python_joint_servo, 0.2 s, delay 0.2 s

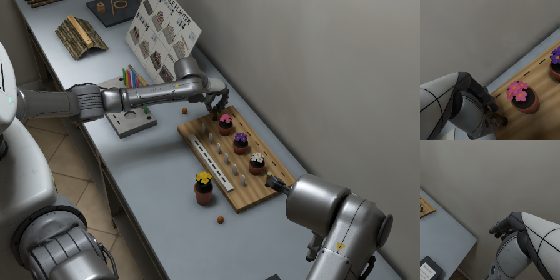R joints -1 101 23 105 -86 73 -160, 496 -459 515, 0 0 -100, 100 0 0, 104, tips 9 -10 133, 25 112 135, 7 113 135, -11 113 131. L joints 44 24 -30 56 27 -53 16, 820 288 83, 1 7 -100, -99 14 0, 12, tips 16 -35 134, 26 -63 136, 6 -64 135, -11 -44 72. Torso joints 891. Base. Camera -15 -723 1327, 43 53 -73, 79 -61 2
right.servo_j([-0.014, 1.756, 0.406, 1.838, -1.492, 1.279, -2.794])
right.gripper.move(0.104)
right.move_thumb(0.009, -0.010, 0.133)
right.move_index(0.025, 0.112, 0.135)
right.move_middle(0.007, 0.113, 0.135)
right.move_ring(-0.011, 0.113, 0.131)
left.servo_j([0.769, 0.419, -0.517, 0.981, 0.478, -0.921, 0.278])
left.gripper.move(0.012)
left.move_thumb(0.016, -0.035, 0.134)
left.move_index(0.026, -0.063, 0.136)
left.move_middle(0.006, -0.064, 0.135)
left.move_ring(-0.011, -0.044, 0.072)
torso.move(0.891)
base.move(0.000, 0.000, 0.000)

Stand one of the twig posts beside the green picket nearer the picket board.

left.gripper.move(0.000)
left.move_thumb(0.017, -0.044, 0.132)
left.move_index(0.025, -0.058, 0.134)
left.move_middle(0.006, -0.060, 0.133)
left.move_ring(-0.011, -0.044, 0.071)
